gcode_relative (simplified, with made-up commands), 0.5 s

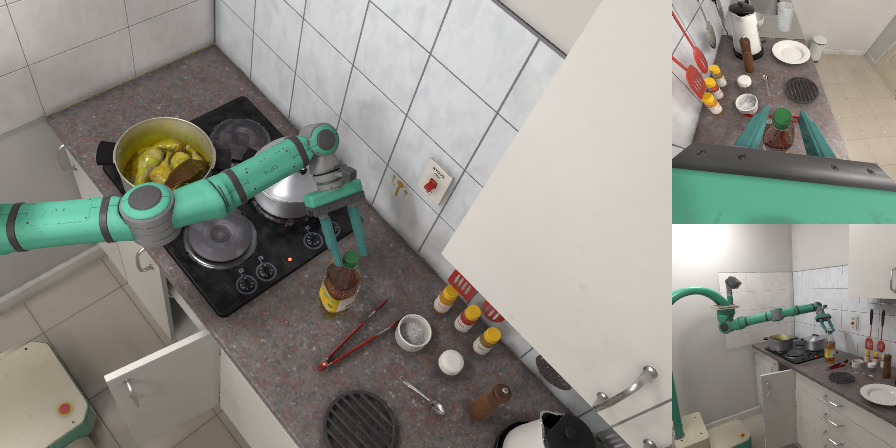R 738 -524 1180, -16 -75 -64, -98 21 0, 55. Camera 114 -887 2394, 45 31 -84, 74 -65 16

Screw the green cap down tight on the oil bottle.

G91 G1 X-1.5 Y0.4 Z0.6 A0.1 B-0.1 C30.5 S55.4
